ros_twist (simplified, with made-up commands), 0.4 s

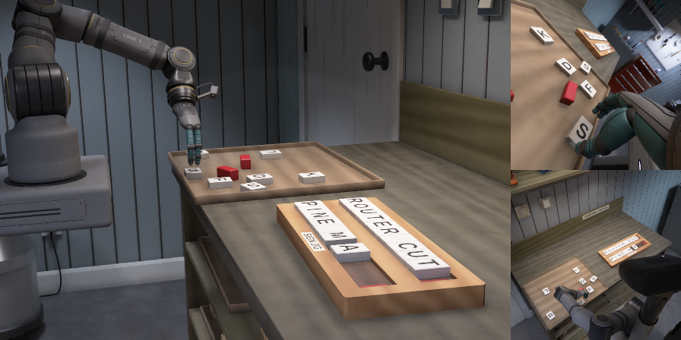R 355 139 52, 0 0 -100, -2 -100 0, 54, tips 13 6 105, 18 73 106, 3 73 105. Base. Camera 171 -1361 369, 20 95 -23, 98 -21 -3

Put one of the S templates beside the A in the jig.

twist: {linear: {x: -0.001, y: -0.002, z: -0.053}, angular: {x: 0.00, y: 0.00, z: 0.01}}
gripper: {position: 0.053}
thumb: {thumb_x: 0.000, thumb_y: 0.006, thumb_z: 0.000}
index: {index_x: 0.000, index_y: 0.000, index_z: 0.000}
middle: {middle_x: 0.000, middle_y: -0.004, middle_z: 0.000}
cmd_vel: {linear: {x: 0.000, y: 0.000}, angular: {z: 0.000}}
